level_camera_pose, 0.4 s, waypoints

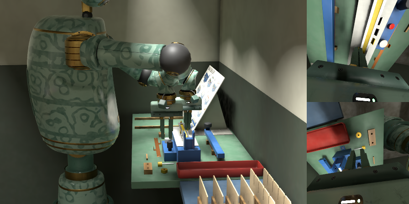R 41 472 1612, -1 100 0, -100 -1 -4, 16. L 134 510 1866, 0 100 0, -100 0 -4, 1. Base. Camera 1425, 0 21 98, 100 1 0
R510618653499600500400499496016 L534627716500600500400500496001 B500500500

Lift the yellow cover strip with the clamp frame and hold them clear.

L534622716500600500400500496000
